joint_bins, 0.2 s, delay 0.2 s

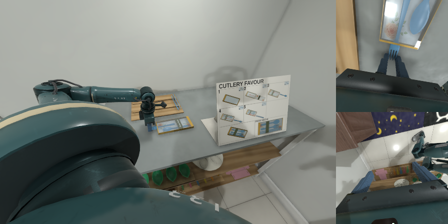R joints 13 135 -42 115 -41 53 104, 286 -480 166, 8 15 -98, -87 49 1, 107. L joints -30 84 14 117 -103 82 -5, 316 433 16, -4 3 -100, -51 -86 0, 21. Torso joints 327. Base. Head 45 40. Camera 89 60 485, 54 54 -64, 71 -71 0

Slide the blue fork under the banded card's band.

128 128 128 129 128 127 128 249 116 149 128 125 141 108 131 45 129 128 128 128 128 128
